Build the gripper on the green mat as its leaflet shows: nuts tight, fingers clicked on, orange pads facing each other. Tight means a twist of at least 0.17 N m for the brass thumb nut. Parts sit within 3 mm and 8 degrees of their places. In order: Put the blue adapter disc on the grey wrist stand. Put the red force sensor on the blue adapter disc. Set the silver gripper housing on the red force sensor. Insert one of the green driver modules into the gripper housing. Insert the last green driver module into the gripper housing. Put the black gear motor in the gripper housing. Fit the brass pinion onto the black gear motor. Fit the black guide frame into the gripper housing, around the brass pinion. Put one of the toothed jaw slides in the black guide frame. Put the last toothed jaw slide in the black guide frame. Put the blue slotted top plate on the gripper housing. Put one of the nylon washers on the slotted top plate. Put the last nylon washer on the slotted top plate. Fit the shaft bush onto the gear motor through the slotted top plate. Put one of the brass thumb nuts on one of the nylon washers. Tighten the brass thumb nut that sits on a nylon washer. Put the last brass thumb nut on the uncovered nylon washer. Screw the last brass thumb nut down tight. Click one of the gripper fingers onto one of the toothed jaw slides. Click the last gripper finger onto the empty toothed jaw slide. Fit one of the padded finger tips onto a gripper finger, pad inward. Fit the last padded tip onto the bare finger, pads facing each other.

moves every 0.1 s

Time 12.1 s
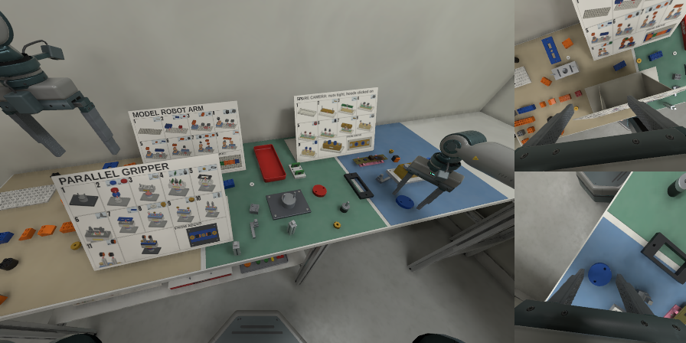C546 R645647355500600500437500578076e659570272 L390577344500600500600500506128e342536279 E500546

R500512499
R499506499
hold
hold
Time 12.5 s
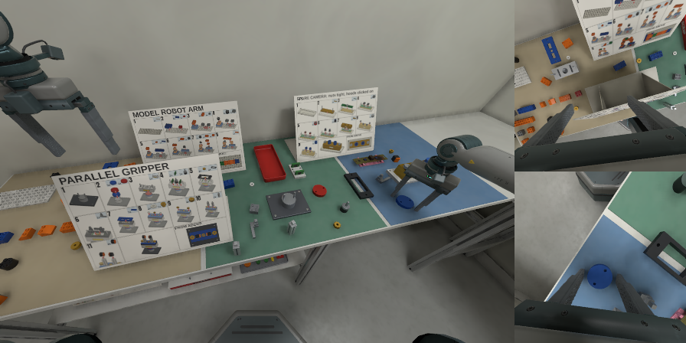C546 R645651355500600500437500578076e659571272 L390577344500600500600500506128e342536279 E500546

hold
R500499499500500500460
R500499499500500500460e499498504
R500499499500500500460
R500499500500500500490
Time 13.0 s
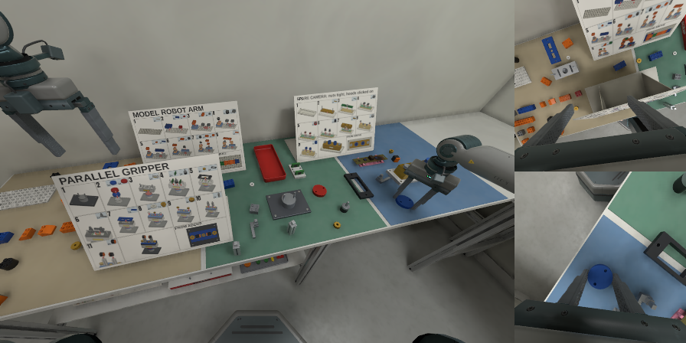C546 R645651356500600500437500578057e659571272 L390577344500600500600500506128e342536279 E500546

R500499499500500500490
R500499499500500500490
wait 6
R500498498
hold
hold
R499498498
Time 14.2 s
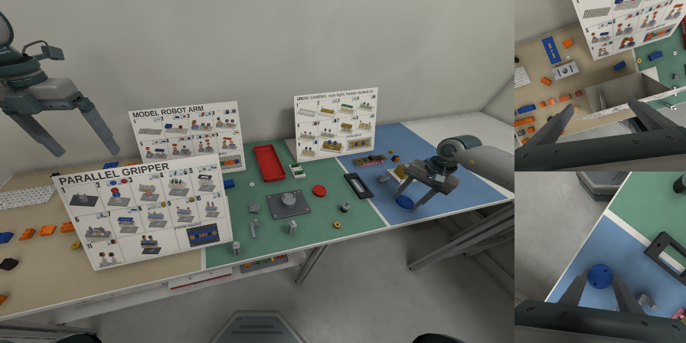C546 R645651355500600500437500578057e659570272 L390577344500600500600500506128e342536279 E500546

hold
hold
hold
R500484499
R500466499
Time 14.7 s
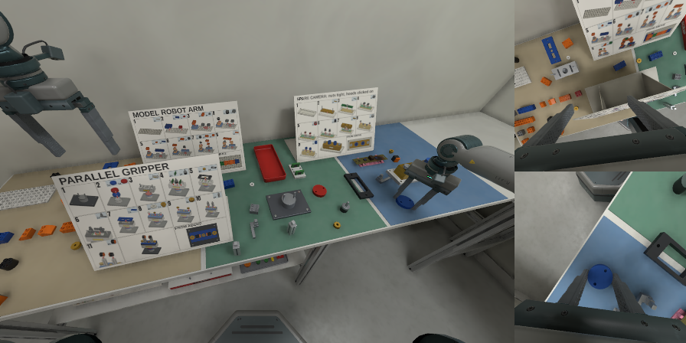C546 R645650355500600500437500578057e659570272 L390577344500600500600500506128e342536279 E500546

R498443500
R492430499
R473433498
R451445497
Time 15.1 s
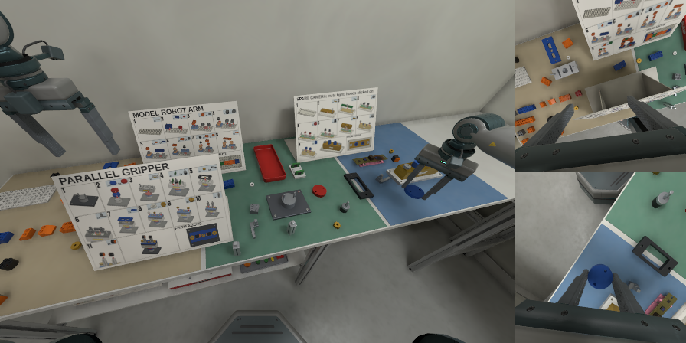C546 R642631355500600500437500578057e660565271 L390577344500600500600500506128e342536279 E500546

R431466497500499500500
R419482497
R414493497e484507535
R411497496
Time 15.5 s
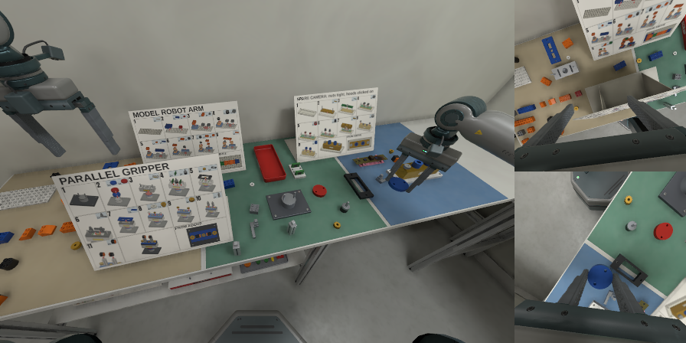C546 R623623355501600501437500577057e657565279 L390577344500600500600500506128e342536279 E500546

R411499496499499501500
R410499496
R411499496
R411499496500499501500
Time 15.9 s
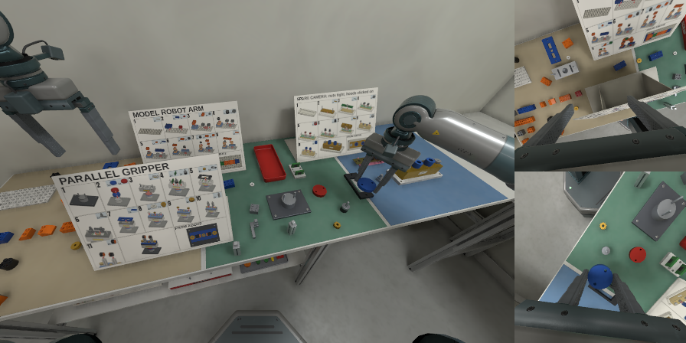C546 R594623354500600500436500577057e649569293 L390577344500600500600500506128e342536279 E500546

R411499496e457511554
R411499496e452500556
R411498496e448496556
R412498496e444494554
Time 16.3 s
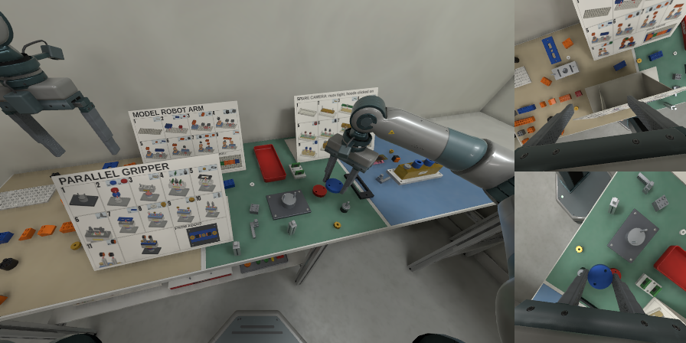C546 R562622353500600500436500576057e634571311 L390577344500600500600500506128e342536278 E500546

R415498496500499501500e443490550
R421500496e441492545
R436508497e450498534
R452517497
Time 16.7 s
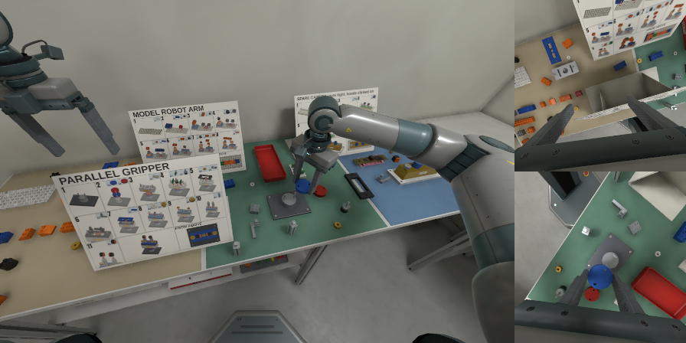C546 R537623352500600500435501576057e617568326 L390577344500600500600500506128e342536278 E500546

R471521498
R486521498
R496513499
R499507499
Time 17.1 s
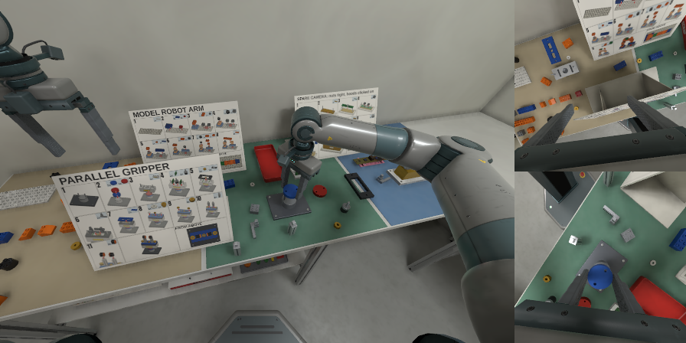C546 R529630352500600500435500576057e611572328 L390577344500600500600500506128e342536278 E500546

hold
hold
R501499499
hold
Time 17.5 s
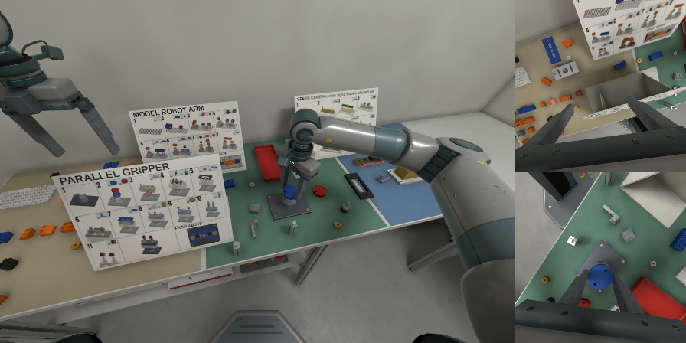C546 R529630352500600500435500576057e611572329 L390577344500600500600500506128e342536278 E500546

hold
hold
R502499499
hold
R502499499
R502499499
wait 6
R501500500500499500500
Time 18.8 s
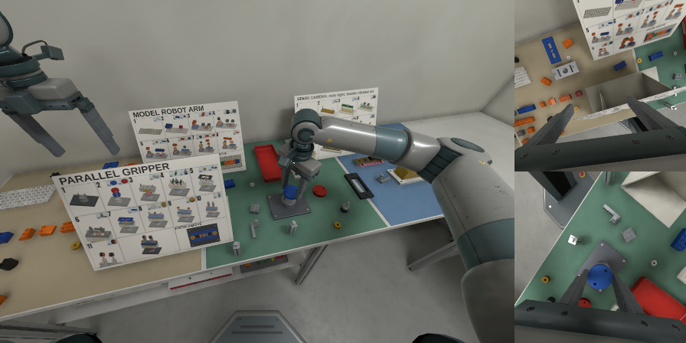C546 R530630352500600500435500576057e611572328 L390577344500600500600500506128e342536278 E500546

R500501502
R500502503
R500503502501499499500
R501503501
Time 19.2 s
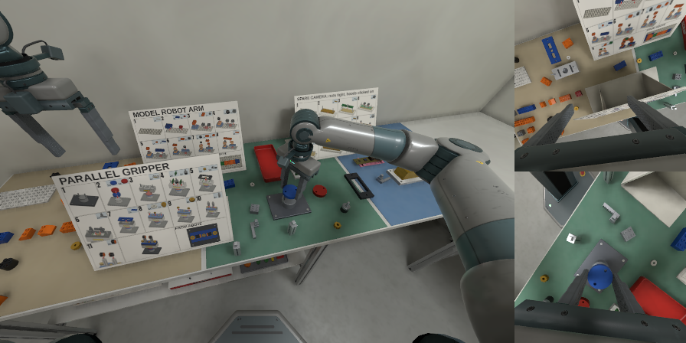C546 R529631353500600500434500575057e611573328 L390577344500600500600500506128e342536278 E500546

R501502500501499500500
R501502499
R501502499
R501503499
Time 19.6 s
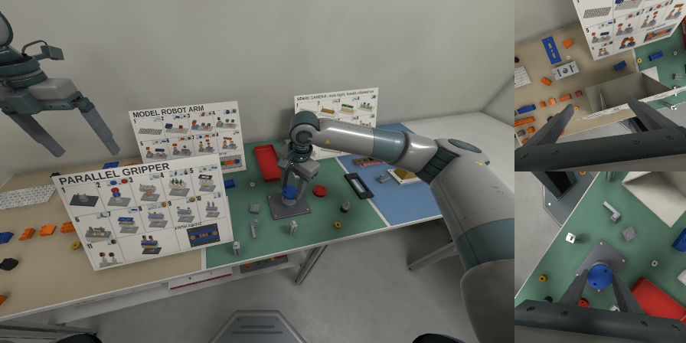C546 R529632353500600500434500575057e611573328 L390577344500600500600500506128e342536278 E500546

R501503499
hold
hold
hold
hold
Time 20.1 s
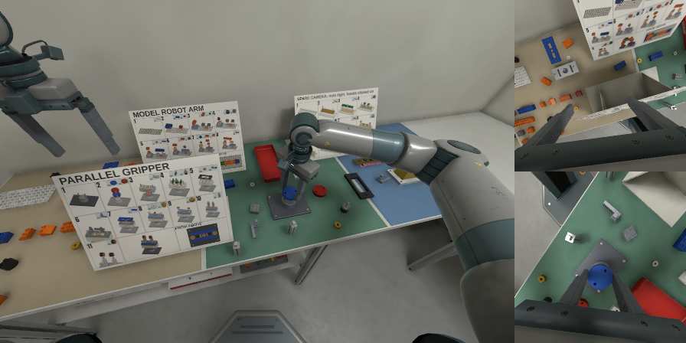C546 R530633353500600500434500575057e611574328 L390577344500600500600500506128e342536278 E500546

R501508499
R501516499
R501522499
R501521499
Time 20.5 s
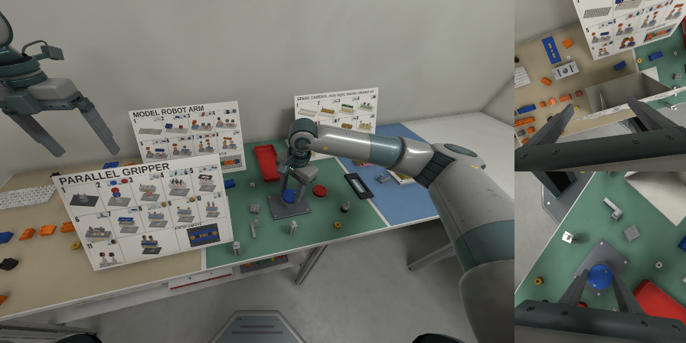C546 R530638353500600500434500575057e611576328 L390577344500600500600500506128e342536278 E500546

R501514499500500500500
hold
hold
hold
R501501499500500500519
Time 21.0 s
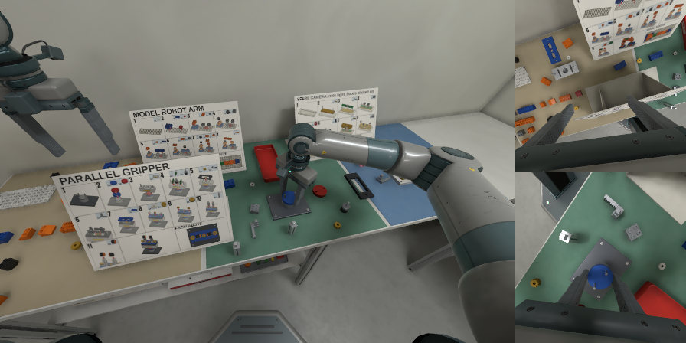C546 R530641353500600500434500575057e611578327 L390577344500600500600500506128e342536278 E500546

hold
hold
R500499499
hold
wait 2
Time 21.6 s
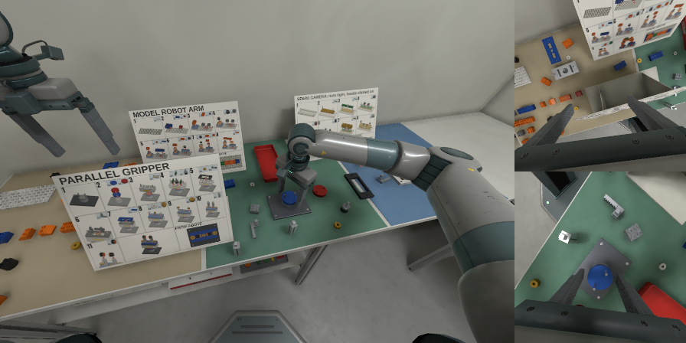C546 R529641353500600500434500575076e610578327 L390577344500600500600500506128e342536278 E500546

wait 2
R502483499
R506468501500501500500
R522455508500508500500
R541455517500516500500
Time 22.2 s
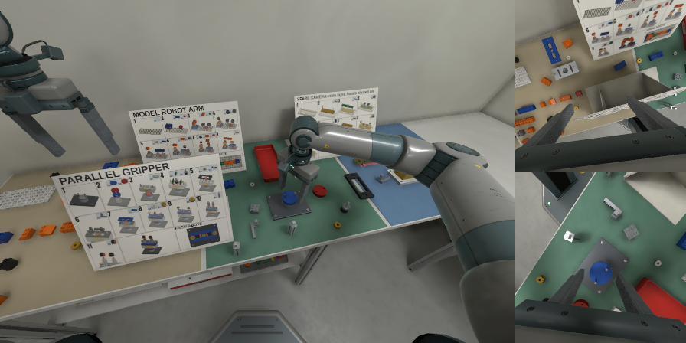C546 R531634354500600500435500576076e612574328 L390577344500600500600500506128e342536278 E500546

R559469525500524500500
R569485529500528500500
R568498528500528500500
R561503525500525500500
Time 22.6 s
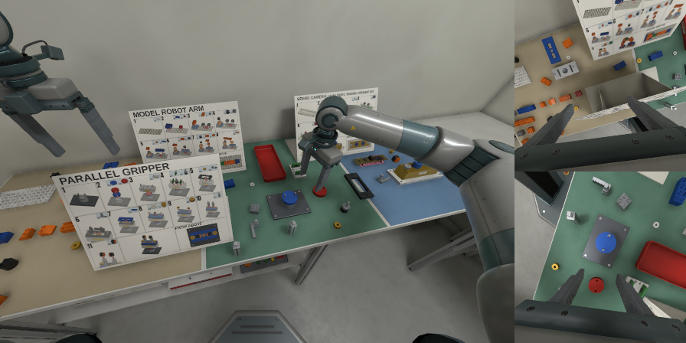C546 R550627363500600500458500591076e624569321 L390577344500600500600500506128e342536278 E500546

R547503519500519500500
R534502514500514500500
R521501508501509500500
hold
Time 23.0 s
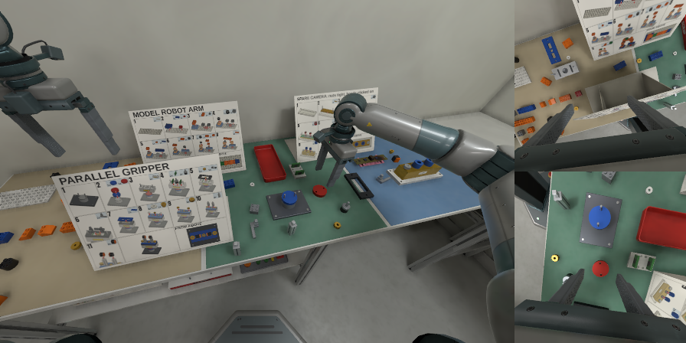C546 R563628368500600500476500597076e630569316 L390577344500600500600500506128e342536278 E500546

R505500501
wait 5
R500499499
hold
hold
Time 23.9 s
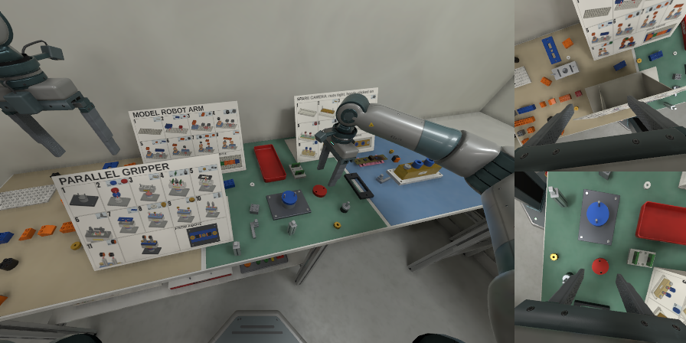C546 R564628369500600500477500597076e630569315 L390577344500600500600500506128e342536278 E500546

R500511499
R500524499
R500539499
R500547499
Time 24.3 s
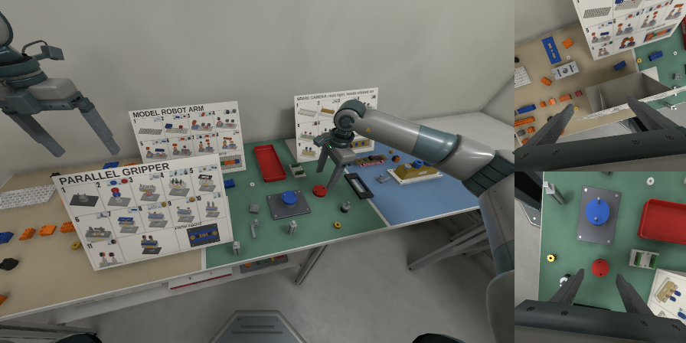C546 R564632369500600500477500597076e630572315 L390577344500600500600500506128e342536278 E500546

R501547499
R501541499500500500500
R501531499
R500522499
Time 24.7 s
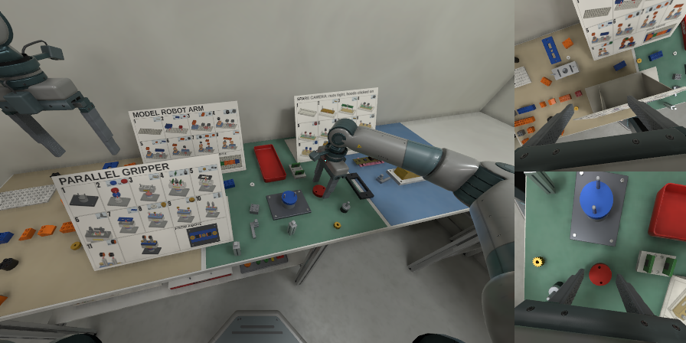C546 R564646369500600500477500597076e629579314 L390577344500600500600500506128e342536278 E500546

R500513499
hold
R501502499
hold
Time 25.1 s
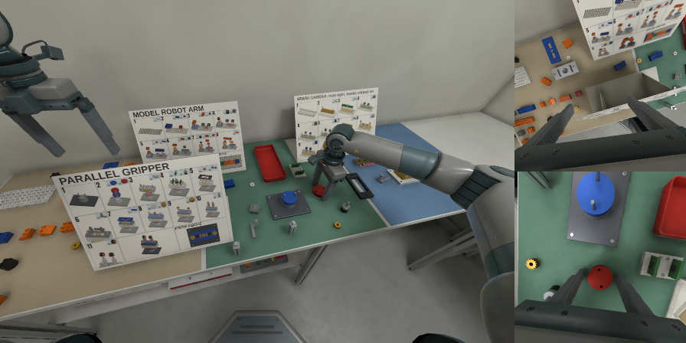C546 R564651369500600500477500597076e629580313 L390577344500600500600500506128e342536278 E500546

R501500499500500500460
R501499500500500500460
R500499500500500500460
R500499499500500500490
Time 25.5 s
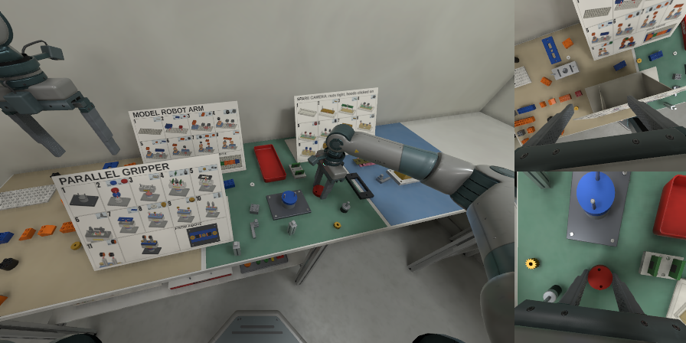C546 R564651369500600500477500597055e629580313 L390577344500600500600500506128e342536278 E500546

R500499499500500500490
R501499499500500500490
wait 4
R500485499
R500470499
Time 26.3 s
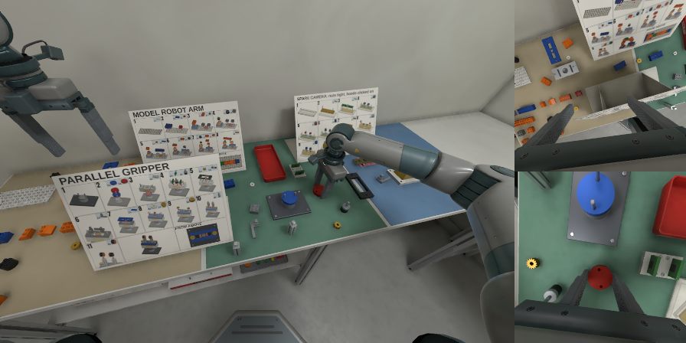C546 R564650369500600500477500597055e629580313 L390577344500600500600500506128e342536278 E500546

R499448499e502475506
R495435497e501468508
R481434490500504500500
R464443482500508500500
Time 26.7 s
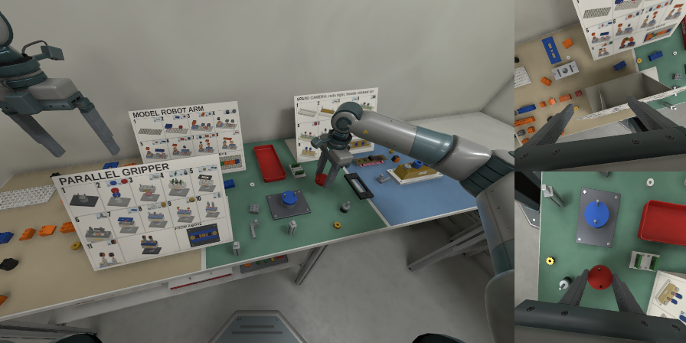C546 R561631368500600500479500598055e629571315 L390577344500600500600500506128e342536278 E500546

R446462475500512500500
R436479470500515500500
R433493469499515500500
R438500470499514500500
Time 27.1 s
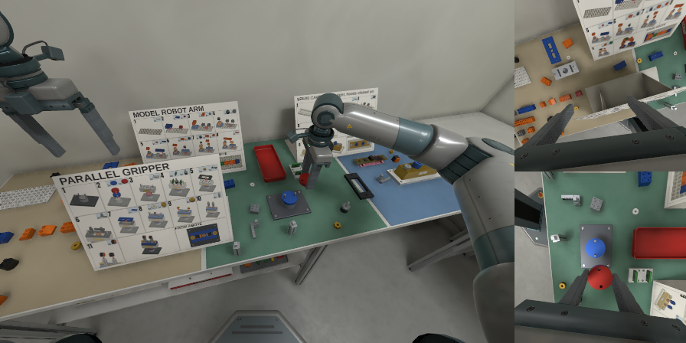C546 R541624359501600500495500600055e620569323 L390578344500600500600500506128e342536278 E500546

R451509476500511501500
R465518482500508501500
R480522489500505501500
R490520494
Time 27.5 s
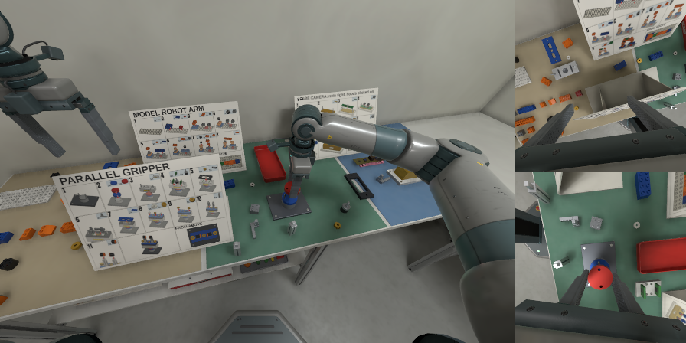C546 R530629354500600500504500600055e611573328 L390578344500600500600500506128e342536278 E500546

R497512497
R499506498
hold
hold
hold
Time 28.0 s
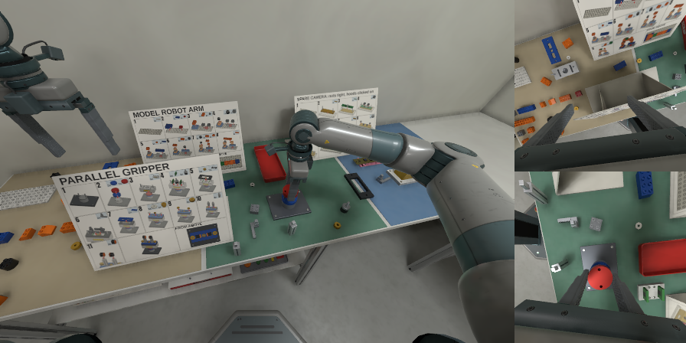C546 R529632353500600500504500600055e610575328 L390578344500600500600500506128e342536278 E500546

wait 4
R502500499
R502501500
R502502499
R502502499
R501502499
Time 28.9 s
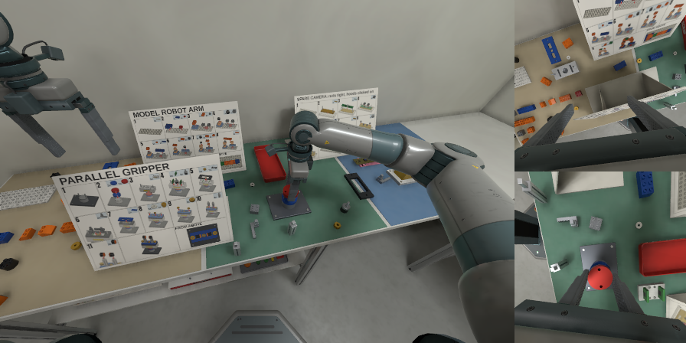C546 R529632354500600500504500600055e610576328 L390578344500600500600500506128e342536278 E500546

R501502499
R501503499
R501503499
hold
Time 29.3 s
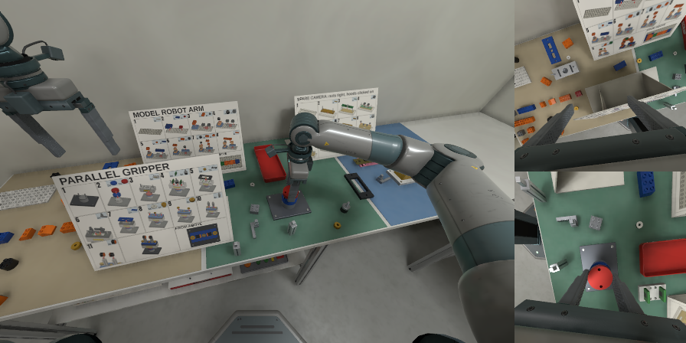C546 R530634354500600500504500600055e610576328 L390578344500600500600500506128e342536278 E500546

R501501499
hold
hold
hold
R501505499
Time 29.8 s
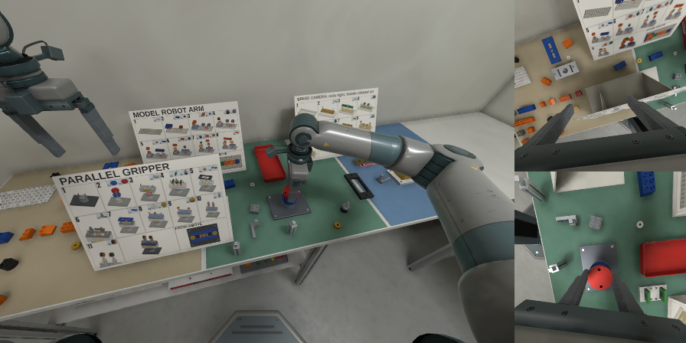C546 R530634354500600500504500600055e610577328 L390578344500600500600500506128e342536278 E500546

R501510499
R501513499
R501512499
hold
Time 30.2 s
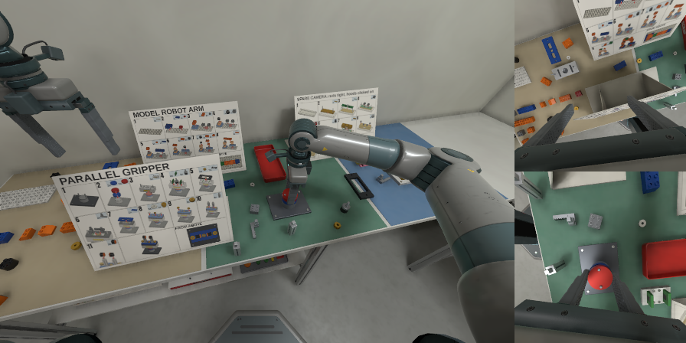C546 R530638354500600500504500600055e610579327 L390578344500600500600500506128e342536278 E500546

R501503499
R501501499
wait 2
R501501499500500500519
hold
